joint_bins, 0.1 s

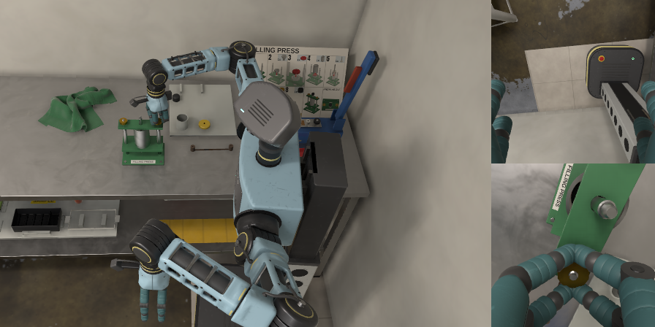R joints 57 84 -56 115 88 -93 93, 399 -378 190, 0 0 -100, 45 -89 0, 0, tips 19 -2 130, 19 5 130, -19 4 130, -19 -4 130. L joints 27 121 1 124 -49 98 -61, 303 341 391, 0 0 -100, -1 -100 0, 112, tips 19 66 131, 19 -66 131, -19 -66 131, -19 66 131. Torso joints 721. Base. Camera 203 808 1450, -7 -63 -78, -99 -1 10

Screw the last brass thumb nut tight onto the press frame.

128 128 128 128 128 127 172 0 128 128 128 128 128 128 128 128 128 128 128 128 128 128 128 128 128 128 128 255 128 128 128 128 128 128 128 128 128 128 128 128 128 128 128 128
